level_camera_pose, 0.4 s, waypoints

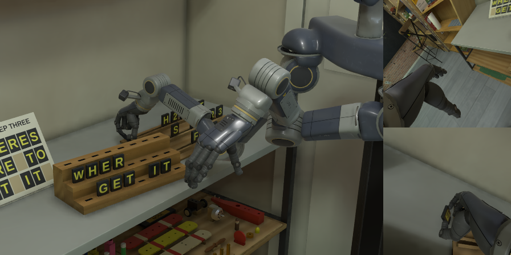R -203 787 1954, -12 99 -10, -63 0 78, 19, tips 17 23 107, 17 70 108, 6 44 68, -10 41 60, -22 40 54. L 61 582 1244, 0 100 0, 91 0 42, 96, tips 15 12 123, 21 -106 124, 4 -106 125, -13 -107 122, -28 -104 102. Base. Camera 843, 1 36 93, 100 -2 0
R449697738488599490437500578019t500500500i500500500m500500500r500500500l500500500 L515646561500600500591500542096t500500500i500500500m500500500r500500500l500500500 B500500500

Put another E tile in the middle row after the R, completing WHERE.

R449695738467591474439500579017t500502499i500497499
